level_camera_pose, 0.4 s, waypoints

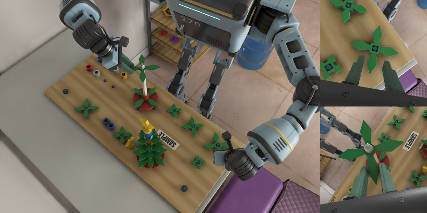R -115 738 596, 53 84 4, 7 0 -100, 23. L 237 939 342, -5 85 52, 100 1 9, 37. Base. Camera 1007, 0 86 50, 100 1 0
R471684399553584504507500400023 L559735335495585552600501509037 B500500500

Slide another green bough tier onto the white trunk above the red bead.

R471711399553584504507500400013
